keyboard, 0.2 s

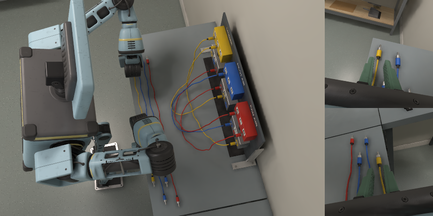R -106 1511 306, 19 58 -79, -97 1 -23, 21. L -216 1510 889, -16 58 80, 98 1 19, 21. Base. Camera 1553, -3 93 36, 100 3 0

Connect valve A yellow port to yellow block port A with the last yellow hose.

R> d3 f5 s18 L> a3 f5 w16
